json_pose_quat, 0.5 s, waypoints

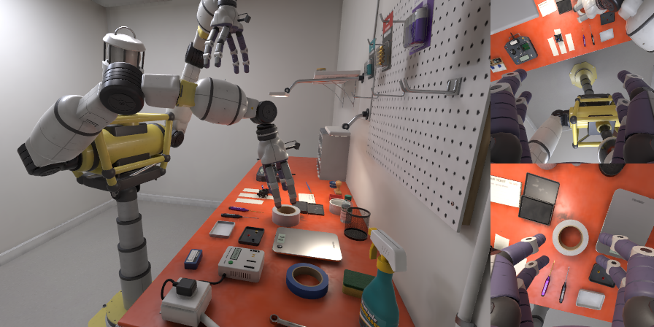R 852 78 972, 22 12 -97, 49 -87 0, 120, tips 29 -73 234, 29 73 235, -29 73 235, -29 -72 234. L 535 200 1499, 0 0 -100, -7 -100 0, 202, tips 29 117 235, 29 -117 234, -29 -117 234, -29 117 234. Camera 1146 -840 1333, -44 87 -24, 89 45 0
{"right": {"position": [0.852, 0.078, 0.972], "rotation": [0.031, -0.959, -0.253, -0.122], "gripper": 0.120, "thumb": [0.029, -0.073, 0.234], "index": [0.029, 0.073, 0.235], "middle": [-0.029, 0.073, 0.235], "ring": [-0.029, -0.072, 0.234]}, "left": {"position": [0.535, 0.200, 1.499], "rotation": [0.001, -0.999, 0.036, 0.000], "gripper": 0.202, "thumb": [0.029, 0.117, 0.235], "index": [0.029, -0.117, 0.234], "middle": [-0.029, -0.117, 0.234], "ring": [-0.029, 0.117, 0.234]}}

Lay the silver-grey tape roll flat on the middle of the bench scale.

{"right": {"position": [0.871, 0.091, 0.947], "rotation": [0.032, -0.959, -0.249, -0.134], "index": [0.029, 0.072, 0.235], "middle": [-0.029, 0.072, 0.234], "ring": [-0.029, -0.073, 0.234]}, "left": {"rotation": [0.000, -0.999, 0.036, 0.000]}}
